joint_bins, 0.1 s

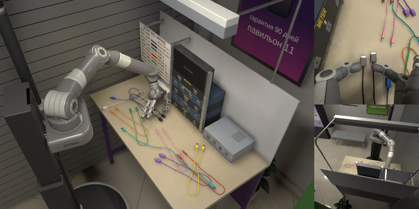R joints -59 86 -46 65 5 69 170, 622 222 34, 6 -55 -83, -95 -28 12, 24, tips 0 -25 158, 30 125 157, 0 22 160, -30 125 156. Torso joints 952. Camera 146 -994 1338, 25 68 -69, 94 -35 0

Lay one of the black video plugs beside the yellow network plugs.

132 128 133 124 122 129 132 40 128 128 128 128 128 128 128 128 128 128 128 128 128
